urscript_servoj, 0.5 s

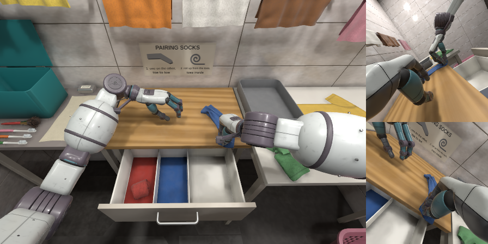R joints 87 59 -83 131 28 -73 75, 603 -165 866, 6 0 -100, 100 8 6, 0, tips 19 47 154, 30 59 154, 6 60 154. L joints 57 24 -22 91 94 -80 -61, 707 47 899, 0 -50 -87, 0 87 -50, 36, tips 21 -30 153, 30 -86 154, 6 -86 154. Torso joints 454. Base. Head 0 48. Camera 208 0 1410, 67 0 -74, 0 -100 0
servoj([1.5133, 1.0336, -1.4533, 2.2928, 0.4893, -1.2666, 1.3107]) # right
rq_move(255) # right
set_thumb([0.019, 0.047, 0.154]) # right
set_index([0.030, 0.059, 0.154]) # right
set_middle([0.006, 0.060, 0.154]) # right
servoj([1.0029, 0.4211, -0.3797, 1.5828, 1.6422, -1.3935, -1.0704]) # left
rq_move(178) # left
set_thumb([0.021, -0.030, 0.153]) # left
set_index([0.030, -0.086, 0.154]) # left
set_middle([0.006, -0.086, 0.154]) # left
set_torso([0.454])
set_base([0.000, 0.000, 0.0000])
set_head([-0.0003, 0.8366])

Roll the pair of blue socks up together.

servoj([1.5498, 1.0414, -1.4495, 2.2676, 0.6559, -1.2395, 1.1887]) # right
rq_move(219) # right
set_thumb([0.021, 0.041, 0.153]) # right
set_index([0.030, 0.080, 0.155]) # right
set_middle([0.006, 0.079, 0.155]) # right
set_thumb([0.021, -0.029, 0.153]) # left
set_middle([0.006, -0.086, 0.155]) # left
set_base([0.000, 0.000, -0.0002])
set_head([-0.0003, 0.8347])
